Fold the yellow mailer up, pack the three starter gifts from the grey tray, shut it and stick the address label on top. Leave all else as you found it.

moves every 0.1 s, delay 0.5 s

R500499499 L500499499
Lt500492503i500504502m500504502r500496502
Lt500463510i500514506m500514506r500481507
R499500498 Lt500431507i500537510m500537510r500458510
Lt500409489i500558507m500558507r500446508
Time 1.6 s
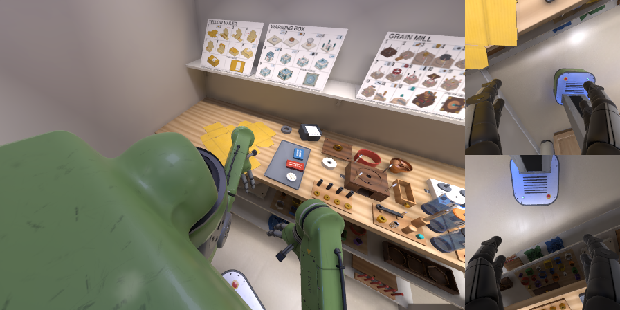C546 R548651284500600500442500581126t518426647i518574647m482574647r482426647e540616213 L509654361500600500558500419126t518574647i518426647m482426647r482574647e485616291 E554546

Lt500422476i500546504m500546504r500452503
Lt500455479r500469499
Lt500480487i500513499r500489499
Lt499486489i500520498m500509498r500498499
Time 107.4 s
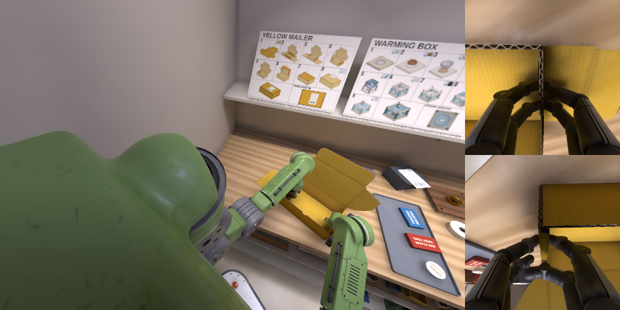C546 R612669312542582539432500574006t519492647i518513649m482481616r482477647e550632221 L573680356506600506434499575000t519504645i518492644m482494645r482506645e510628303 E554546

R500521496t500505497m500505507
R500524495t500509496m500507508
R500527495t501512496
hold
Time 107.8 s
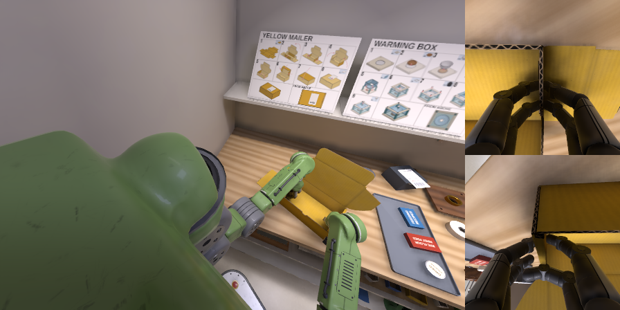C546 R612671313546581535435504576006t518490647i518512648m482480613r482477647e550633222 L573680356506600506434499575000t519504645i518492644m482494645r482506645e510628303 E554546

hold
hold
hold
R500522495498499502500t500504498i500496499m500502503
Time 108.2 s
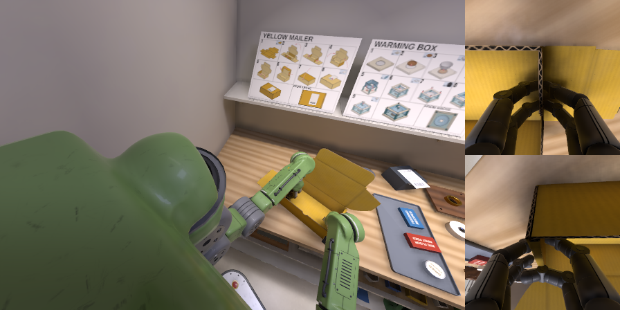C546 R613672314547580536435504576005t518489647i518510648m482479610r482477647e551633223 L573680356506600506434499575000t518504645i518492644m482494645r482506646e511628304 E554546

R500517495499499503500t500502499i500499500m500501502
R500513495500499503500t500499500i500501500m500501501
R500508494500499503500m500502503r500498500
R500504494501498503500t500486502i500490496m500511519r500506498
R500499495t500465501i500472485m500527537r500525490
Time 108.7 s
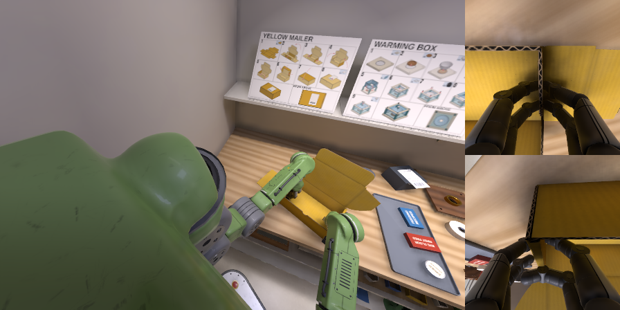C546 R613672314547580536435504576005t518489648i518510648m482479609r482477647e551633223 L573680356506600506434499575000t518504645i518492644m482494645r482506646e511628304 E554546

R500492496t500482500i500458471m500517532r500540479
R500487497t500502497i500453463m500505515r500538476
R501482499t500515497i500457465m500498505
R500481498t500509498i500460466m500499505r500537476
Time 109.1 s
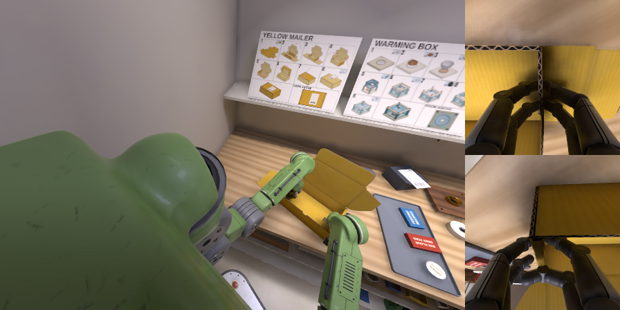C546 R612671313544582538433501574009t518487648i518511648m482480608r482477647e550633222 L573680356506600506434499575000t518504645i518492644m482494645r482506646e511627303 E554546

R500487497i500461467
Rt500478503i500517501m500535522r500497503
R500498497t500501500i500526501m500540522r500490503
Rt500504498i500530499m500541520r500488502
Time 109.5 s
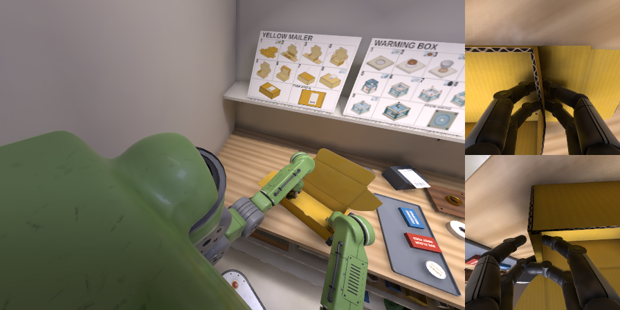C546 R612667313543582539433499574017t518470648i518503646m482483626r482485644e550632221 L573680356506600506434499575000t519504645i518492644m482494645r482506646e510628303 E554546

Rt500511497i500522497m500531509r500492500
Ri500511497m500526505
Ri500505499m500525505 Lm501538471r501462475
Ri500493501m500525504
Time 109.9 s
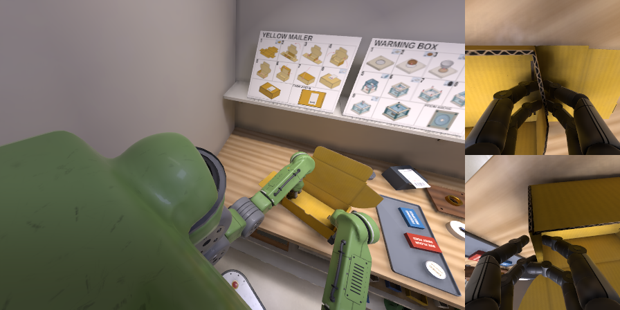C546 R612663312543582539433500575035t518464650i518515647m482498638r482483647e550631221 L572680356506600506434499575000t519504645i518493644m482495645r482507646e510628303 E554546

Ri500489502m500525504
Ri500488502m500527504 Li501542461m501537471r501461474
Ri500486501m500528504
Ri500485499m500530504
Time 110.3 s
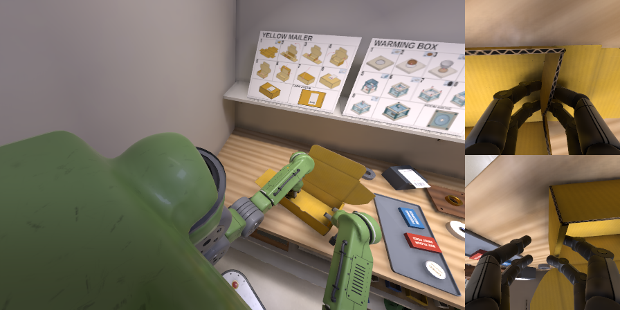C546 R612663312543582538433500574046t518475647i518537645m482516644r482475647e550631222 L572680356506600507434499575000t518505645i518493644m482495645r482507646e510628303 E554546

Ri500483498m500532504
Ri500482497m500534504
Ri500480497m500536504
Ri500478496m500538504
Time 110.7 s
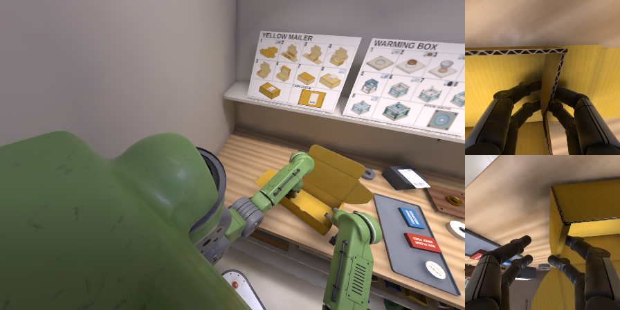C546 R612663312543582538433500575045t518475647i518535647m482516644r482475647e550631222 L572680356506600507434499575000t518505645i518493644m482495645r482507646e510628303 E554546

Ri500477496m500540504
R497501501500498500500i500475495m500542503
Ri500473494m500543503
Ri500471493m500545502 Lm501537471r501461473
Ri500470492m500547502
Ri500468491m500548502
Ri500467490m500549501
Ri500465489m500550500
